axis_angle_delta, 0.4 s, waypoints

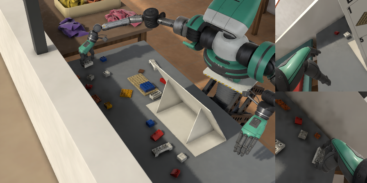R 486 -711 40, 0 0 -100, 100 -5 0, 37, tips 14 13 124, 15 84 125, 6 45 63, -10 42 56, -22 41 51. L 472 364 148, 0 1 -100, -100 0 0, 96, tips 15 12 123, 21 -106 124, 4 -106 125, -13 -107 122, -28 -104 102. Base. Camera 1455 725 1189, -54 -56 -63, -72 70 0

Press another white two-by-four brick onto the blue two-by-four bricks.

right position: -1.7 6.8 3.1; rotation: 0.01 0.00 1.00 27.1; gripper: 2.1; thumb: 0.4 4.5 -1.4; index: 0.6 -5.1 -1.8; middle: 0.0 0.0 0.0; ring: -0.1 0.1 -0.1; little: 0.1 -0.1 0.1
left position: 0.0 0.0 0.0
base: 0.0 0.0 0.0
